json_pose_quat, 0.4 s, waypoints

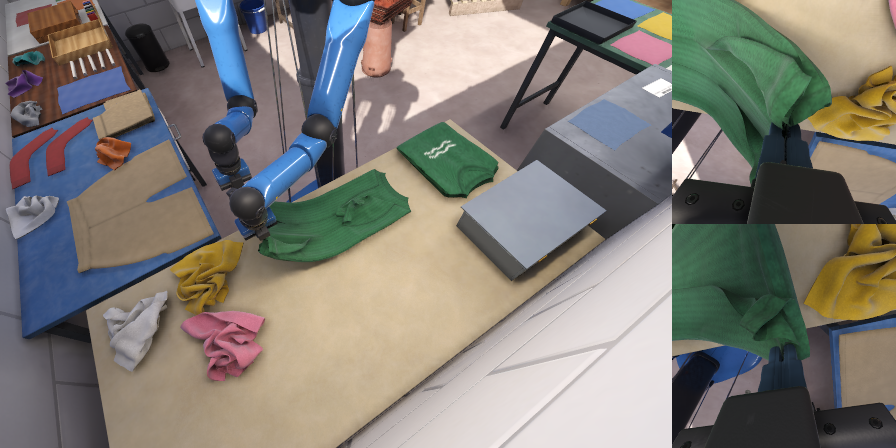R 494 -55 1033, 11 -3 -99, 76 -64 10, 3. L 599 71 1036, -16 -20 -97, 77 -64 1, 6. Base. Camera 936 454 1792, -48 -21 -85, -31 95 -6
{"right": {"position": [0.494, -0.055, 1.033], "rotation": [0.036, 0.903, 0.425, 0.045], "gripper": 0.003}, "left": {"position": [0.599, 0.071, 1.036], "rotation": [0.057, 0.899, 0.418, -0.117], "gripper": 0.006}, "base": [0.000, 0.000, 0.000]}

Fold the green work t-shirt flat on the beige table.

{"right": {"position": [0.495, -0.055, 1.065], "gripper": 0.005}, "left": {"position": [0.598, 0.071, 1.068], "gripper": 0.008}}
